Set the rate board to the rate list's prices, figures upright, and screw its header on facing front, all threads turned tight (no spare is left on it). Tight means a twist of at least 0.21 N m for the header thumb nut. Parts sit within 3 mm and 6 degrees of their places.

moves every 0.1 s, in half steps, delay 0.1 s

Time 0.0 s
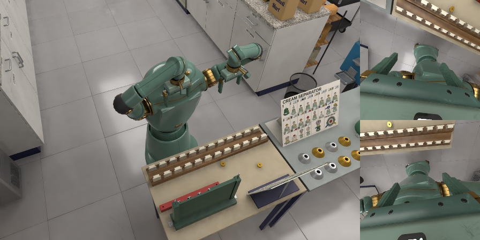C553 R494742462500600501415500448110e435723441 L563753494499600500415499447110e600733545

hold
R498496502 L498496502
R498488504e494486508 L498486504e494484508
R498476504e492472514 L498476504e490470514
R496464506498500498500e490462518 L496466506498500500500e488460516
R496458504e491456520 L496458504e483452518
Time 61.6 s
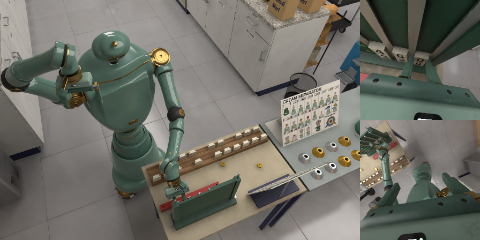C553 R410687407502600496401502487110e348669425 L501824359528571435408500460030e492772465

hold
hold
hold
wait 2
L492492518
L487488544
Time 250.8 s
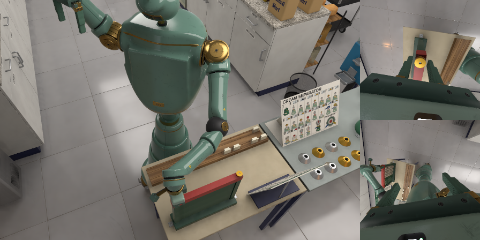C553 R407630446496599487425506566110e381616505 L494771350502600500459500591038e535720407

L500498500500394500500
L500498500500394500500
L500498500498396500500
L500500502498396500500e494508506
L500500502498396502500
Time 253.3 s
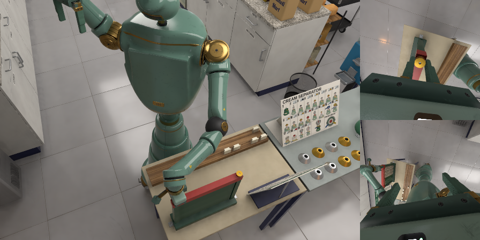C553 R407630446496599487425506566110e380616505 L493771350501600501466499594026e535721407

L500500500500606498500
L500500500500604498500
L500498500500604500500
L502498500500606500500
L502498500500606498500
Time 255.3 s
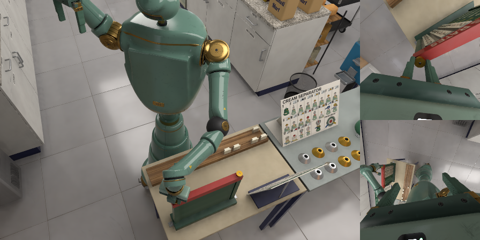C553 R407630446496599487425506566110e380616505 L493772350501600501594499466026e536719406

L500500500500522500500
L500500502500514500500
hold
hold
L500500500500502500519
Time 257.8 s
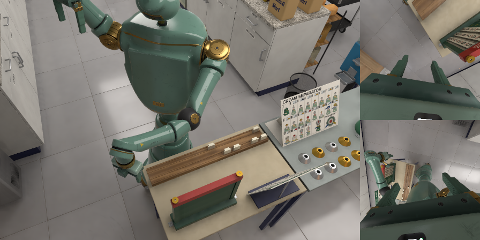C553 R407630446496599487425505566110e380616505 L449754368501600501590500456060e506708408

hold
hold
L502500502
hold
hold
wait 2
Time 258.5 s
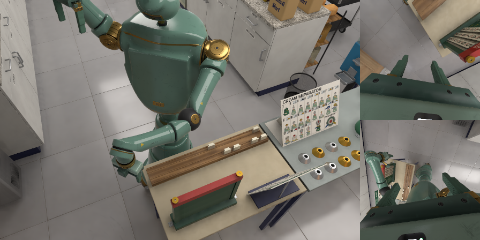C553 R407630446496599487425506566110e380616505 L449754368501600501590500456060e507708408

hold
hold
hold
hold
hold
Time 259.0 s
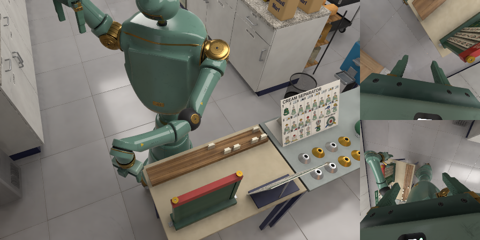C553 R407630446496599487425506566110e380616505 L449754368501600501590500456060e507708408

done
